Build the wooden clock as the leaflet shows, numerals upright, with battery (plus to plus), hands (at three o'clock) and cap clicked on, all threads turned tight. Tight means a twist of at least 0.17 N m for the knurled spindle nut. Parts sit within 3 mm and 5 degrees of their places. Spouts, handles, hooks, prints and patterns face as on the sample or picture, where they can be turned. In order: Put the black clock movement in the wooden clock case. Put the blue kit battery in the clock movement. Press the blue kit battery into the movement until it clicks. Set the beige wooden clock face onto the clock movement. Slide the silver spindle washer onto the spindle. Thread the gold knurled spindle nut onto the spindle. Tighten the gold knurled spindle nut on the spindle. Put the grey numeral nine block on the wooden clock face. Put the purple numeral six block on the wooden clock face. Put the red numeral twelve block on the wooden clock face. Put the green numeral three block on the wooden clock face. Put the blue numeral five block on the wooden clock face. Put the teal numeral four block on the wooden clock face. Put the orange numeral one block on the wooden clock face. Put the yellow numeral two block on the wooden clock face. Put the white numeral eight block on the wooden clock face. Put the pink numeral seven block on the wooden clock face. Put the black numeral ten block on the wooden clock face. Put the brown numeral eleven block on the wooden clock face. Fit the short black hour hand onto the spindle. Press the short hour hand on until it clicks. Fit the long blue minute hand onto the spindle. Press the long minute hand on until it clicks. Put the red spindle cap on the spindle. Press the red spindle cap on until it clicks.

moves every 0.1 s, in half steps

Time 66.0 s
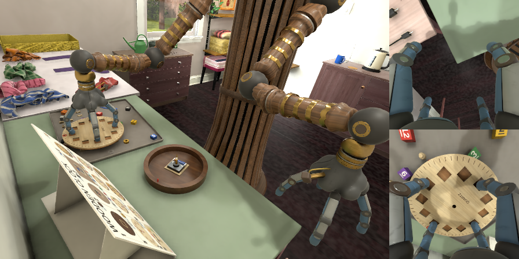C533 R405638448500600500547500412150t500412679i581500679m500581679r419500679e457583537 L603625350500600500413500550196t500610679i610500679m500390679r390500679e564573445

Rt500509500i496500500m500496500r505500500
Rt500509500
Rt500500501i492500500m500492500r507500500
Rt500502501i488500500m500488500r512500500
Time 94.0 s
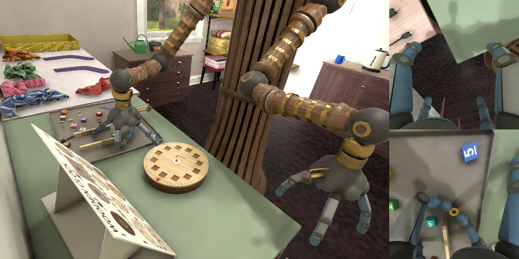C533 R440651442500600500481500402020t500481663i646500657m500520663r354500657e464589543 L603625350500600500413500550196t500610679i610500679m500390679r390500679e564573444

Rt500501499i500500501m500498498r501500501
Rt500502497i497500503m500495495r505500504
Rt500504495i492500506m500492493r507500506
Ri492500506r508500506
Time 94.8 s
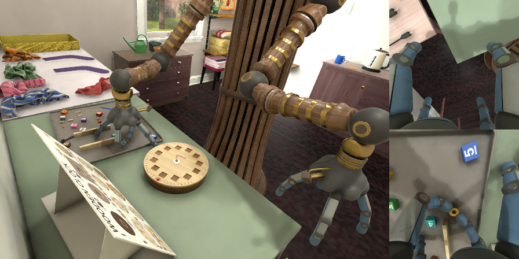C533 R440650442500600500481500402017t500482662i633500668m500519662r364500665e464589543 L603625350500600500413500550196t500610679i610500679m500390679r390500679e564573445

Ri492500505m500493496r508500505
Ri492500505r508500505
R502496501i492500505r508500505
R502488501i492500505r508500505
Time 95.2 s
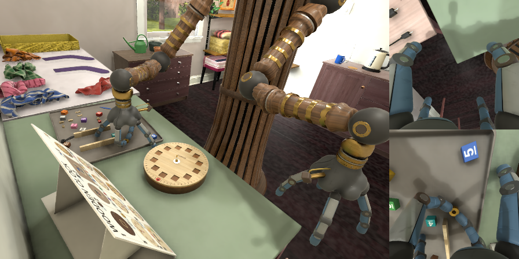C533 R440650442499600500481500402017t500482662i627500671m500519662r367500667e464589543 L603625350500600500413500550196t500610679i610500679m500390679r390500679e564573444

R502480501i491500504r508500505
R504470501500496500500i492500504r508500505
R506458499500492500500r509500505
R512454494500480500500r509500504e471478488
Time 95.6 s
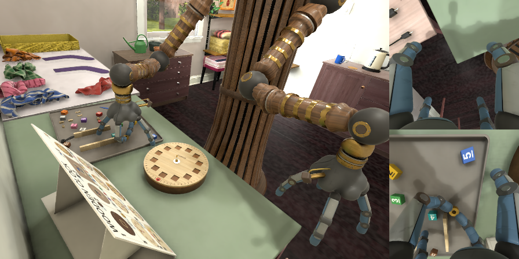C533 R441644442500600500484500401017t500482662i617500676m500519662r378500674e462588543 L603625350500600500413500550196t500610679i610500679m500390679r390500679e564573444

R525454487500462500500e462472483
R539454480500440500500
R548454471501422498500
R553454468501414498500
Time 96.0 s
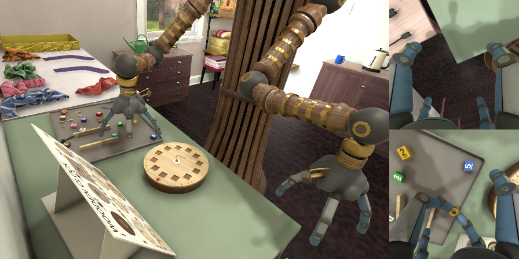C533 R448634437500600500528500404017t500482662i616500677m500519662r384500676e454581540 L603625350500600500413500550196t500610679i610500679m500390679r390500679e564573444

R556456467500412500500
R556464467500412500500e456450458
R555476469498412499500e460450456
R555486469500410497500
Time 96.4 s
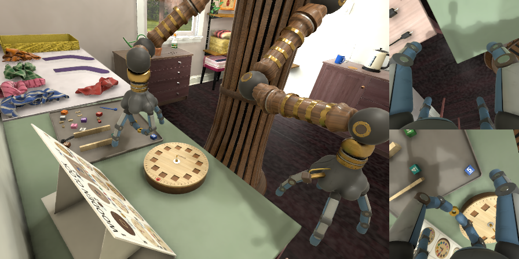C533 R460626429499600500583501444017t500482662i616500677m500519662r384500676e444571531 L603625350500600500413500550196t500610679i610500679m500390679r390500679e564573445

R556492467500410497500
R556496467498412499500
R555498469500412500500
R553498468500412500500
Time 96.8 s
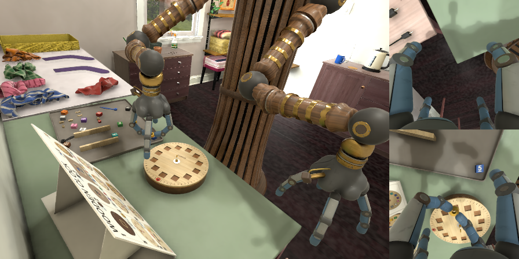C533 R472626422500600501599500511017t500482662i616500677m500519662r384500676e440562520 L603625350500600500413500550196t500610679i610500679m500390679r390500679e564573445

R555498469498412499500
R555500469498410499500e496458444
R555504469498410499500e500458442
R555508469498412499500
